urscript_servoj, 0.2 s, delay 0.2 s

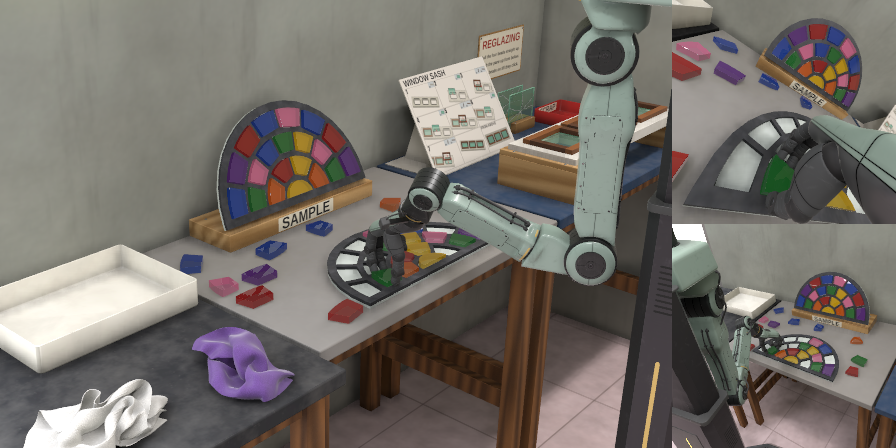R joints -19 -8 123 -27 -89 42, 482 51 34, -1 -1 -100, 87 -50 0, 48, tips 19 22 148, 31 90 150, 8 87 150, -13 51 68. Torso joints 646. Base. Camera -392 1706 927, 48 -79 -39, -85 -52 1
servoj([-0.3310, -0.1429, 2.1539, -0.4795, -1.5617, 0.7411])
rq_move(149)
set_thumb([0.019, 0.022, 0.148])
set_index([0.031, 0.090, 0.150])
set_middle([0.008, 0.087, 0.150])
set_ring([-0.013, 0.051, 0.068])
set_torso([0.646])
set_base([0.000, 0.000, 0.0000])

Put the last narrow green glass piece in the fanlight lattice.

servoj([-0.3262, -0.1455, 2.1529, -0.4771, -1.5561, 0.7394])
rq_move(146)
set_thumb([0.020, 0.021, 0.148])
set_index([0.031, 0.091, 0.150])
set_middle([0.008, 0.088, 0.150])
set_ring([-0.013, 0.050, 0.068])
set_base([0.000, 0.000, 0.0002])
